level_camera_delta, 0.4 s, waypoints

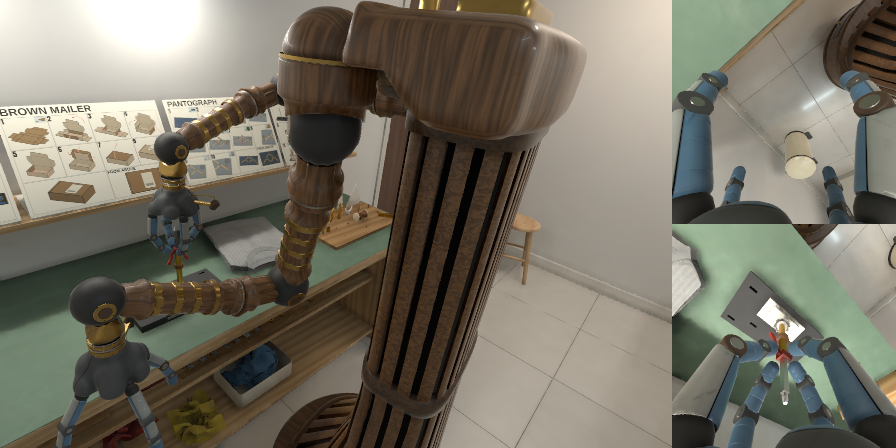R -398 579 934, -4 100 -3, -73 -5 -68, 28, tips 0 -25 179, 23 0 179, 0 22 178, -24 -1 179. L -361 724 516, 0 100 0, 56 0 83, 195, tips 0 110 179, 110 0 179, 0 -110 179, -110 0 179. Base. Camera 791, 4 45 89, 100 -10 0

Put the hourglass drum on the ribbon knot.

R500496500500500500499t500502501i500501500m500500500r500500500 L500500500500500500500 B500500500
